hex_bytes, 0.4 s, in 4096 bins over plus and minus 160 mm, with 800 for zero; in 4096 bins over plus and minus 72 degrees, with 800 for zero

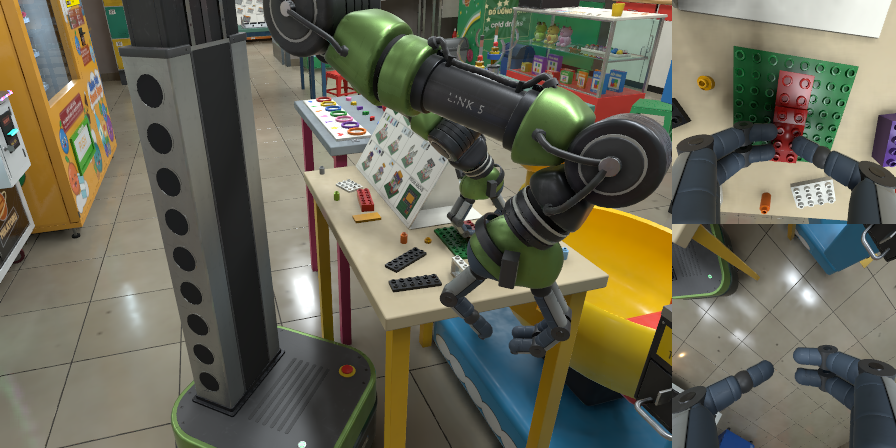R 170 376 427, 0 100 0, 90 0 -43, 19, tips 0 -18 129, 12 17 131, -12 17 131. L 282 512 921, 0 100 0, 96 -1 28, 14, tips 0 16 129, 12 -15 130, -12 -15 131. Base. Camera 542, -2 46 89, 100 3 0

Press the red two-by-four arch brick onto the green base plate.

7FF7FA7FC800800800D8F80080080080080080080080080080B7F88B0800800800FFF800800800800800800800800800800800800
